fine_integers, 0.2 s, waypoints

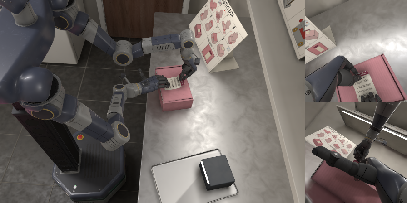R 495 134 72, 68 25 -69, 67 17 72, 48, tips 123 11 38, 21 79 125, 5 70 123, -12 80 121, -27 83 109. L 597 140 113, -48 -22 -85, -82 -23 53, 0, tips 16 -43 125, 16 -53 125, 6 -45 63, -10 -43 56, -22 -42 51. Base. Camera 373 -672 1130, 5 55 -83, 100 -6 2
49472,13368,7214,15368,20340,9203,4844,12333,1128,3762,2102,7942,12546,480,7001,12279,-1220,8050,12109,-2740,8321,10893,59725,14011,11286,21168,-15565,-3619,0,1596,-4257,12474,1646,-5304,12507,634,-4472,6313,-1000,-4295,5568,-2186,-4173,5089,0,0,0

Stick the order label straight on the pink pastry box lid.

49738,13352,6225,15434,20383,9144,5500,12335,1134,3754,2119,7974,12543,283,8485,12583,-1217,8047,12110,-2718,8324,10888,59756,13995,11272,21168,-15563,-3627,0,1915,-5345,12117,1854,-4192,12100,631,-4473,6303,-1013,-4323,5548,-2122,-4092,5146,-12,3,-2
